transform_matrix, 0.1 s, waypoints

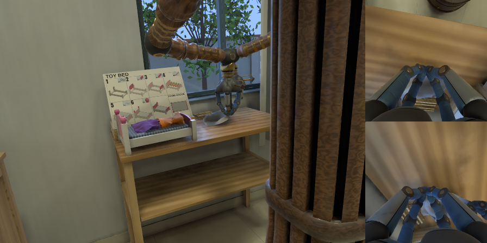R 766 -270 832, 0 0 -100, -39 92 0, 4, tips 0 -9 179, 8 2 179, 1 14 180, -10 -1 179. L 647 -163 833, 0 0 -100, -80 60 0, 0, tips 0 8 179, 10 -2 180, 1 -12 180, -12 1 180. Base. Camera -446 514 1144, 90 -34 -26, -37 -92 -8
right matrix: -0.922 -0.387 -0.002 0.766 -0.387 0.922 0.002 -0.270 0.001 0.002 -1.000 0.832; gripper: 0.004; thumb: 0.000 -0.009 0.179; index: 0.008 0.002 0.179; middle: 0.001 0.014 0.180; ring: -0.010 -0.001 0.179
left matrix: -0.601 -0.799 -0.002 0.647 -0.799 0.601 0.001 -0.163 0.000 0.002 -1.000 0.833; gripper: 0.000; thumb: 0.000 0.008 0.179; index: 0.010 -0.002 0.180; middle: 0.001 -0.012 0.180; ring: -0.012 0.001 0.180
base: 0.000 0.000 0.000

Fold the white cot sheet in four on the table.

right matrix: -0.918 -0.396 -0.004 0.760 -0.396 0.918 -0.002 -0.276 0.005 0.000 -1.000 0.865; gripper: 0.000; thumb: 0.000 0.011 0.166; index: -0.021 0.000 0.157; middle: 0.000 -0.017 0.159; ring: 0.019 0.000 0.157
left matrix: -0.658 -0.753 -0.002 0.650 -0.753 0.658 0.002 -0.157 0.000 0.003 -1.000 0.863; thumb: 0.000 -0.012 0.166; index: -0.021 0.000 0.157; middle: 0.000 0.019 0.158; ring: 0.019 0.000 0.158
